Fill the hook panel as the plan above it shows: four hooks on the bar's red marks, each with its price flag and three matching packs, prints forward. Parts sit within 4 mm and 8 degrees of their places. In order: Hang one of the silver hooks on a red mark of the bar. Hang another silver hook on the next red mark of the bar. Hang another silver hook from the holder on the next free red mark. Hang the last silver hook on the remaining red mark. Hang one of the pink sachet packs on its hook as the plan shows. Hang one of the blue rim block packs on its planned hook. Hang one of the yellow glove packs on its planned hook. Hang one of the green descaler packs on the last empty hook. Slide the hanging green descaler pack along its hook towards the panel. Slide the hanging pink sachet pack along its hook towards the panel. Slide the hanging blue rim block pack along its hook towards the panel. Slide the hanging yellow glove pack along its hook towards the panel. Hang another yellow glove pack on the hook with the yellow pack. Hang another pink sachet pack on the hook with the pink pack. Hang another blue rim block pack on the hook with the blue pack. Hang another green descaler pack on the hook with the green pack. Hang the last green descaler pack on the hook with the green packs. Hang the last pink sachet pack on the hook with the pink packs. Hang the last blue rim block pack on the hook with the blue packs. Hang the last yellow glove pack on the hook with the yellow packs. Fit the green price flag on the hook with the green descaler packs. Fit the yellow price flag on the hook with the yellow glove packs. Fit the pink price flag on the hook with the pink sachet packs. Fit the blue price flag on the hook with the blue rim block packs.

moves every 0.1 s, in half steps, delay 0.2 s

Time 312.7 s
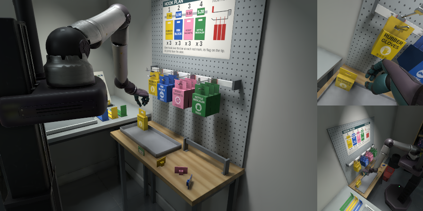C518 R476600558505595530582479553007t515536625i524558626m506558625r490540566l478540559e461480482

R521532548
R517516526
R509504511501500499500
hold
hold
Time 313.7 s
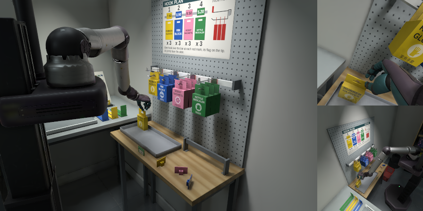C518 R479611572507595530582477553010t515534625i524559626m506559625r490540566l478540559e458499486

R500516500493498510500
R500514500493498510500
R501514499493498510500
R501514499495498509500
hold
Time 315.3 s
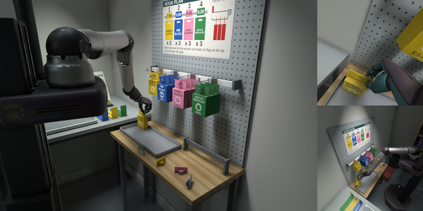C518 R479616573497597523582489556002t515539625i524555626m506556625r490540566l478540559e463503485

Rt500504499i499498499m500499499
R498496496t501512495i498495498m500497497r500500498l501500499
R497492495t502520492i497492497m500493496r500500497l501500497
R491478486t503521491i497490496m499491495
R484464475r500500497
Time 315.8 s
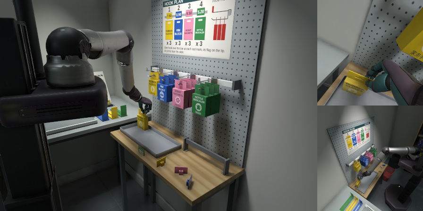C518 R479616573497597523582489556000t515541624i524553625m506555625r490540565l479540559e463503485

R475448453501500501500t503519492r500500497l500500498
R468432437l500500498
R472412424r500500497l500500498
R481396419501500501500r500500497l500501498
R491382420
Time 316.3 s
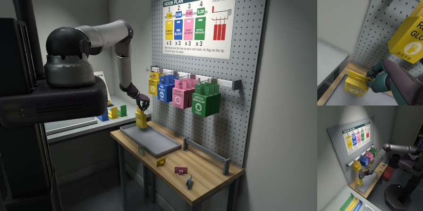C518 R474606565496597524582489556000t515542624i523553626m505554625r490540561l479540555e463488483

R499372424501500501500m500492496r500501498l500501498
R505368429
R509364433501500501500
R514364440t502519492r500501498l500501499
R520362448502500504500
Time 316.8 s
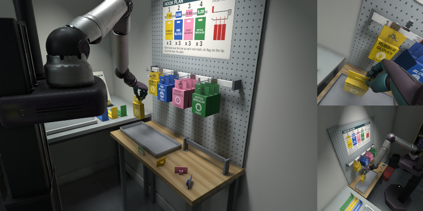C518 R474585552496597525582489556000t515542624i523553626m506554625r490540558l478541552e465467475

R525368466
R530376484r499502499l500500499
R534398507501500501500
R538420523
R540446533
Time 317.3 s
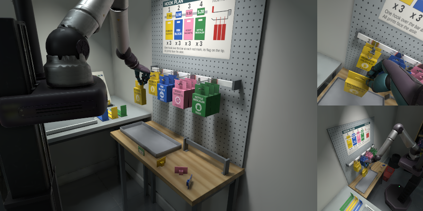C518 R479558545494596526582490556000t514542624i523553626m506554625r490543556l478542551e464444457

R540464533
R531480522
hold
hold
hold
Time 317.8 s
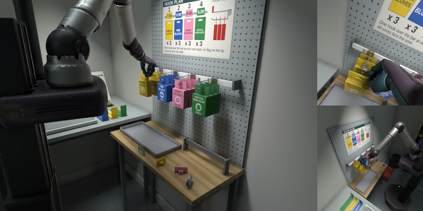C518 R486551551494596526582490556000t514542624i523553626m506554625r490543556l478542551e466443455

hold
R507500501503504503500
R513500506505506507500
R522502512505506507500
R526502516
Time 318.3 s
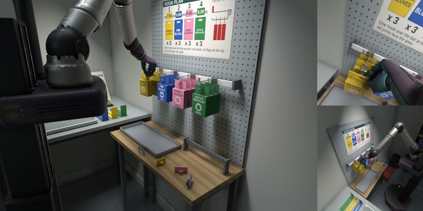C518 R487551551493596528583490554000t514542624i523553626m506554625r490543556l478542551e467443455

R528502517
R527502518
R521506513
R512506508
R506504503
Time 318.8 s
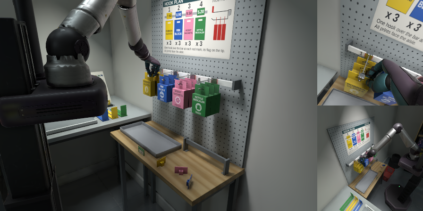C518 R492551555492595529584492553000t514542624i523553626m506554625r490543556l478542551e469446456

hold
hold
hold
Rt502514495i498492497m500494498
Rt501505498i499497499m500498499
Rt500499500i500501500m500501500
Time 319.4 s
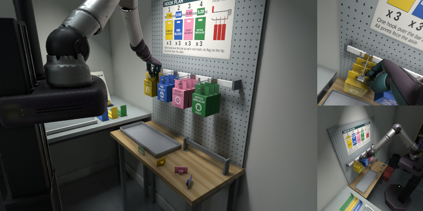C518 R493552556492595529584491553000t514542624i523553625m506554625r490543556l478542551e470447458

Rt500497500i500503500m500503500
Rt500497500i500503500m500503500
hold
Rt500499500
hold
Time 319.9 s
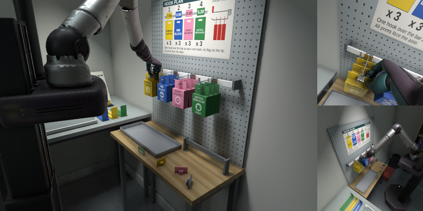C518 R493552556492595529584491553003t514538624i523556626m506557625r490543556l478542551e470447458

R498496496
R498480496
R498460493i500501500r500500501l500500501
R498446485499500499500t500499500m500499500r500498504l501499504
R493446472497500497500r500499504l500499503
R480470450496500496500t501498500m500500501r500498507l501498505
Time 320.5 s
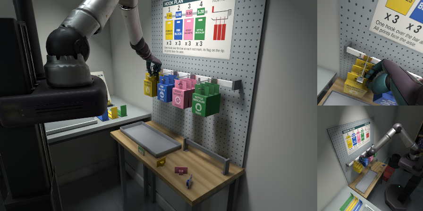C518 R493549556492595529584491553005t514538624i523557626m506558625r490543556l478542551e470446456

R468500428494498495500m500501500l500500503
R454540416493498493500r500500504l500501503
R451570411491496492500r500500502l500500502
R454592410491498492500r500500502
R463606413491498492500
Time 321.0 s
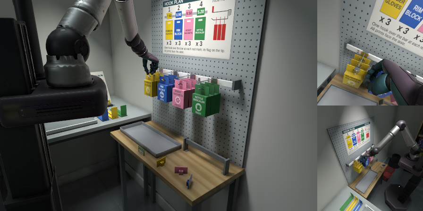C518 R488549543495597525584490554007t515536624i523557626m506558625r490541564l478541557e466439451

R471612415493498493500l501500501
R480616415493498493500l501500501
R484618416494498495500
R488620417494498495500l500499501
R490620418494498495500
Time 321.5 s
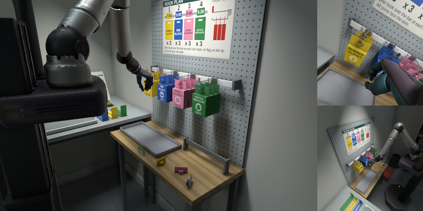C518 R483571526500598519582489556007t515536624i523557626m506558625r490540566l479540559e468446458

R490620421494496495500
R490622421494496495500
R490622424493498493500
R492624425493498493500l501500500
R492626428493498493500
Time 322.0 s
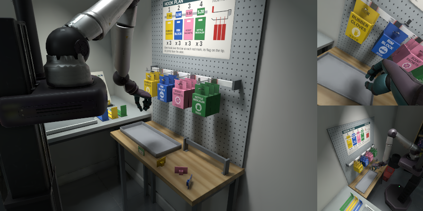C518 R481593512503599515581489558007t515536624i523557626m506558625r490540566l478539559e474459466

R492628431493498493500
R492628434493498493500
R495624442493498493500
R496616453494498495500
R500600467496498496500
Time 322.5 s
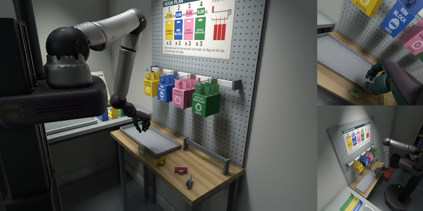C518 R480621498507599510580488560007t515536624i523557626m506558625r490540566l479539559e478488477

R502580480
R501550490
R500526494499500499500
hold
hold
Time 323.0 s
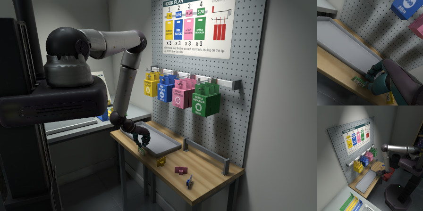C518 R481636494509599507579488560007t515536624i523557626m506558625r490540566l479539559e478504479

hold
R500498497
R500500497t500496500i500505499m500504500
R499510499
R499522499503500500500i500504500
R499530499
R499530499
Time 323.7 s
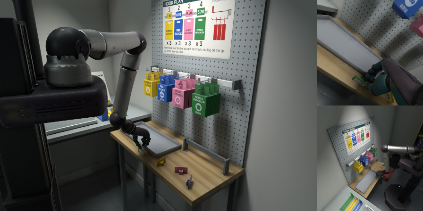C518 R481637494510599507579488560014t515533624i523561625m506561625r490540566l479539559e477505479

R500520500
hold
hold
hold
hold
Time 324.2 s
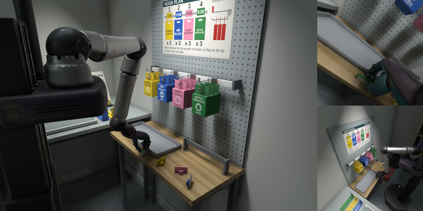C518 R481642494510599508579487560015t515532624i523562625m506562625r490540566l479539559e477510479

Rt500504500i500495500m500496500
hold
Rt500504500i500495500m500496500
Rt500504500i500494500m500495500
Ri500495500
Rt500503500i500494499m500495500
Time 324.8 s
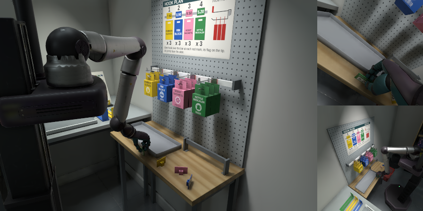C518 R481642494510599508579488560007t515536624i523557626m506558625r490540566l479539559e477510479

Rt500504500m500495500
Rt500501499i500498499m500500499
Rt501506498i499497499m500499499r500500499l500500499
Rt501510496i499495498m500497497r500500497l500500497
Rt501511496l501500497
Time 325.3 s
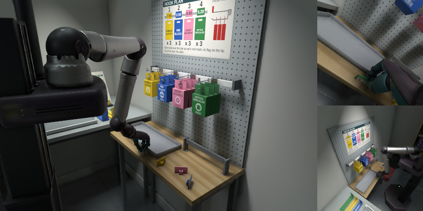C518 R481642494510599508579488560000t515538624i524552625m506554625r490540566l479539559e477510479

Ri499495498m500495498r500500497
Rr500500497l501501498
R499494499l500500498
R500482497r500500497l500500498
R504460496r500501497l500500498
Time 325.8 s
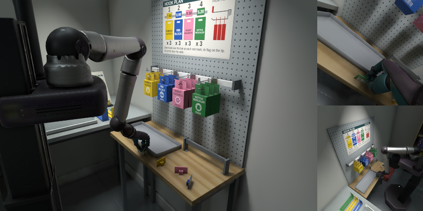C518 R481642494510599508579488560000t515539624i524552625m507553625r490540561l479540555e477510479

R514434491
R526410483r500501497l500501498
R540392477
R552380472
R559372467500500497500r500501499l500501499
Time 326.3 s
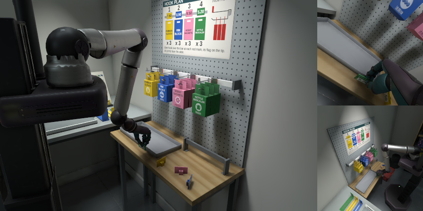C518 R483631493510599508579487560000t515539624i524552625m507553625r490541558l478540553e479501478

R565368464
R569368462
R569368462t502510497r500501499l500501499
R570370461
R570370461
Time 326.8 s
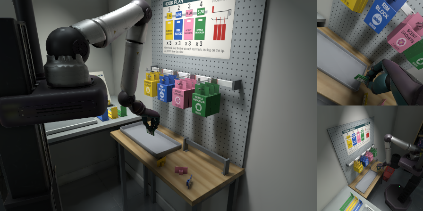C518 R497604487511599508578486561000t515539624i524552625m507553625r490542556l478541551e485470466

R572370462
R572370462
R572370462
R572368462
R572368462
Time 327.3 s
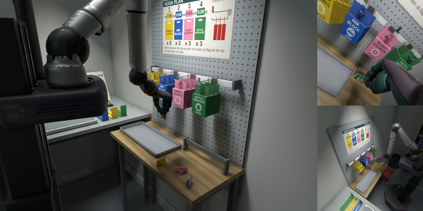C518 R511579480511599508579486560000t516539624i524552625m507553625r490543556l478542551e482444445

R573368461
R573370461500500497500
R574370462
R576372463
R579374466
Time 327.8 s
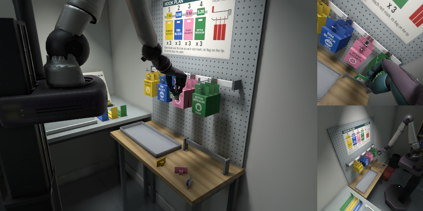C518 R526553473511599508578486561000t516539624i524552625m507553625r490543556l478542551e470427423

R581384473
R581402484
R575430497
R563462511501502499500
R546484514
